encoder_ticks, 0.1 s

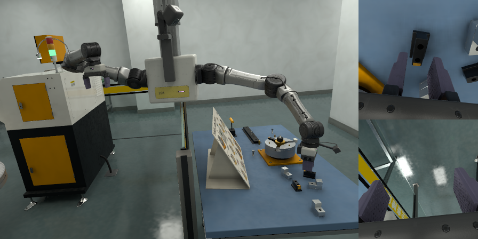R joints 145 66 -119 124 -61 98 -126, 364 -324 463, 0 0 -100, 0 -100 0, 94. L joints 66 69 -96 58 98 -62 50, 464 665 54, 0 0 -100, 89 -46 0, 32. Torso joints 405. Base. Camera 1501 273 628, -94 -16 -30, -14 99 -9
3695,2805,698,3455,1355,3161,612,94,2804,2835,959,2712,3164,1341,2621,32,405,0,0,2048

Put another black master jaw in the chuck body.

3695,2805,698,3455,1355,3161,612,94,2779,2806,966,2654,3185,1355,2602,32,405,0,0,2048
